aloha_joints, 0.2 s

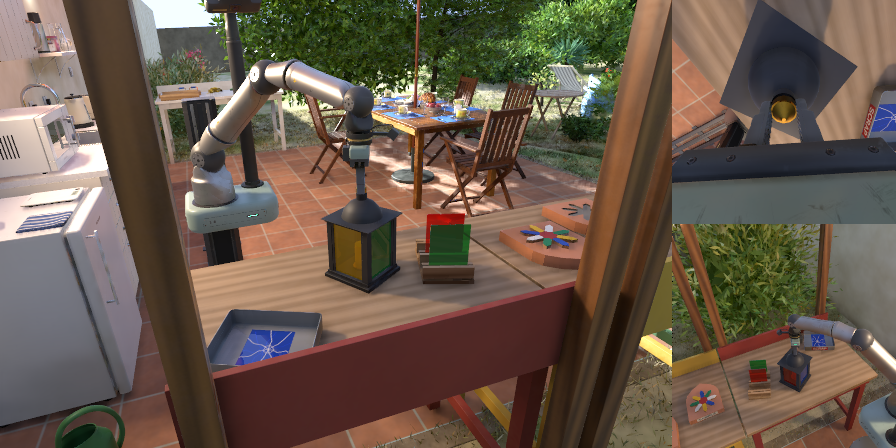R joints -50 42 -25 65 17 77 -39, 546 375 267, 0 1 -100, 91 -40 0, 27. Torso joints 546. Camera 1560 -10 649, -87 27 -41, 31 95 -4
[-0.875, 0.726, -0.442, 1.134, 0.301, 1.338, -0.689, 0.25, 0.546]

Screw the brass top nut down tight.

[-0.913, 0.738, -0.514, 1.136, 0.349, 1.344, -0.310, 0.00, 0.546]
